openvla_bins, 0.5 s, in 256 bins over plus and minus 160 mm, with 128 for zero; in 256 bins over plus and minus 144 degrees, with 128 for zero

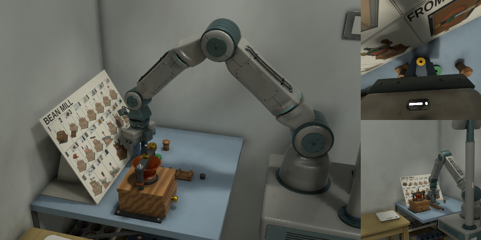R -138 126 1402, -1 89 45, 60 -36 71, 24. Camera 767, 1 -89 -46

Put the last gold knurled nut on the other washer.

130 87 83 128 114 121 0
